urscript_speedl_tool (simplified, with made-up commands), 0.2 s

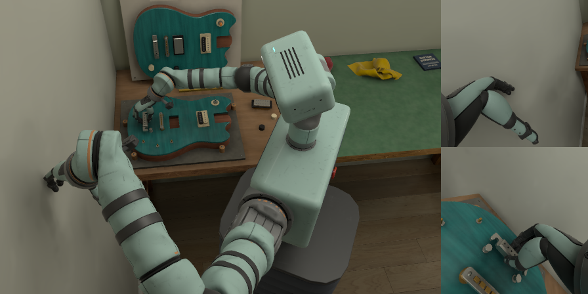R -264 1159 1107, 0 100 0, -99 0 -17, 12, tips 12 28 104, 16 53 105, 3 53 105. L -258 680 456, 0 100 0, 92 0 -39, 81, tips 13 10 103, 18 -89 104, 4 -90 105. Base. Camera 1223, 1 76 65, 100 -2 0

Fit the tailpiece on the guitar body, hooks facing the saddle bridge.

right: speedl(in_tool([-0.003, -0.004, 0.022, -0.02, -0.04, -0.03]), a=5)
right: rq_move(254)
right: set_thumb([0.000, 0.000, 0.000])
right: set_index([0.000, 0.000, 0.000])
right: set_middle([0.004, 0.000, -0.005])
left: speedl(in_tool([0.000, 0.000, 0.000, 0.00, 0.00, 0.00]), a=5)
left: rq_move(0)
left: set_thumb([0.000, 0.000, 0.000])
left: set_index([0.000, 0.000, 0.000])
left: set_middle([0.000, 0.000, 0.000])
set_base([0.000, 0.000, 0.00])
